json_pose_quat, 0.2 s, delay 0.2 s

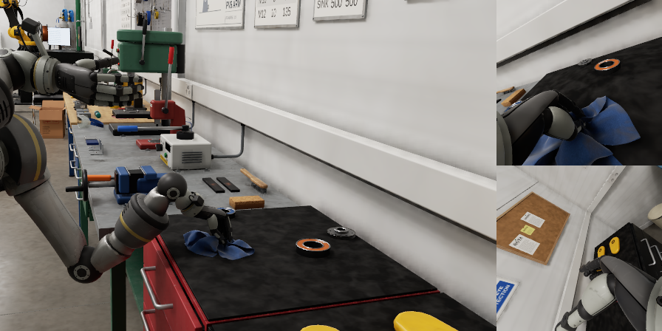R 624 58 466, 51 85 14, 84 -45 -31, 81, tips 13 -10 103, 18 89 104, 3 90 105, -11 90 102, -24 88 86. L 629 454 18, 36 -3 -93, -33 -94 -10, 0, tips 14 -43 101, 19 -51 107, 1 -44 104, -10 -40 102, -23 -42 92. Camera 1229 -726 525, -41 89 -22, 90 42 4
{"right": {"position": [0.624, 0.058, 0.466], "rotation": [0.473, -0.615, -0.229, -0.587], "gripper": 0.081, "thumb": [0.013, -0.010, 0.103], "index": [0.018, 0.089, 0.104], "middle": [0.003, 0.090, 0.105], "ring": [-0.011, 0.090, 0.102], "little": [-0.024, 0.088, 0.086]}, "left": {"position": [0.629, 0.454, 0.018], "rotation": [0.018, -0.968, 0.173, -0.181], "gripper": 0.000, "thumb": [0.014, -0.043, 0.101], "index": [0.019, -0.051, 0.107], "middle": [0.001, -0.044, 0.104], "ring": [-0.010, -0.040, 0.102], "little": [-0.023, -0.042, 0.092]}}

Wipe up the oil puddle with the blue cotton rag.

{"right": {"position": [0.625, 0.058, 0.466]}, "left": {"position": [0.655, 0.456, 0.015], "rotation": [0.015, -0.968, 0.173, -0.180], "thumb": [0.019, -0.072, 0.079], "index": [0.016, -0.022, 0.092], "middle": [0.004, -0.035, 0.099]}}
